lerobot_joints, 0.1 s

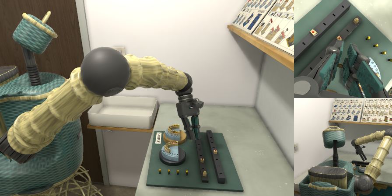R joints 132 23 53 105 -76 -86 135, 731 -117 129, 18 -44 -88, -93 -36 0, 12. Torso joints 493. Base. Camera 555 -885 646, -2 91 -40, 100 0 -4
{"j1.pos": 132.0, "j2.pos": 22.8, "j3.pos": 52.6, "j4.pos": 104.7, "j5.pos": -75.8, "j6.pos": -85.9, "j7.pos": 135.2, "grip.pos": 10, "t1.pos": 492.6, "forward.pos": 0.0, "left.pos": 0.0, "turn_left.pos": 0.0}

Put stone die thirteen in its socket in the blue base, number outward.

{"j1.pos": 134.3, "j2.pos": 28.5, "j3.pos": 53.8, "j4.pos": 114.1, "j5.pos": -82.3, "j6.pos": -81.6, "j7.pos": 123.7, "grip.pos": 0, "t1.pos": 493.5, "forward.pos": 0.0, "left.pos": 0.0, "turn_left.pos": 0.0}
